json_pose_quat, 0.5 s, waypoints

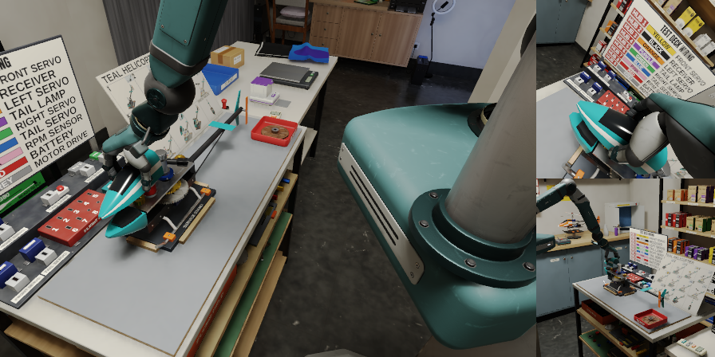R 342 516 186, -2 -1 -100, 52 86 -1, 45, tips 15 17 124, 22 77 125, 4 77 125. Base. Camera -188 359 604, 76 -17 -63, -18 -98 5
{"arm": {"position": [0.342, 0.516, 0.186], "rotation": [0.008, -0.268, -0.963, 0.005], "gripper": 0.045, "thumb": [0.015, 0.017, 0.124], "index": [0.022, 0.077, 0.125], "middle": [0.004, 0.077, 0.125]}, "base": [0.000, 0.000, 0.000]}

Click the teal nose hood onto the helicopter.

{"arm": {"position": [0.342, 0.515, 0.153], "rotation": [0.007, -0.268, -0.963, 0.002], "gripper": 0.032, "thumb": [0.019, 0.057, 0.111], "index": [0.020, 0.050, 0.118], "middle": [0.004, 0.062, 0.121]}}
